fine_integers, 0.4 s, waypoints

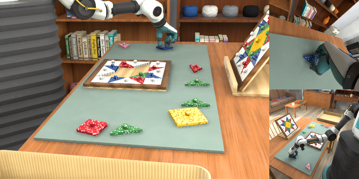R 638 -148 14, 0 0 -100, 97 26 0, 3, tips 18 33 105, 18 58 107, 6 44 72, -10 40 64, -21 39 57. Base. Camera -206 -1314 414, 46 80 -39, 86 -51 -3
63773,-14804,1428,-19110,-24903,-2,290,1773,3307,10542,1836,5833,10721,618,4359,7164,-1006,3977,6390,-2107,3940,5739,0,0,0

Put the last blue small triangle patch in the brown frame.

63355,-15121,4095,-19116,-24910,-9,54,1769,3625,10484,1934,5438,10634,621,4359,6723,-1000,3969,5953,-2103,3942,5448,3,-15,6
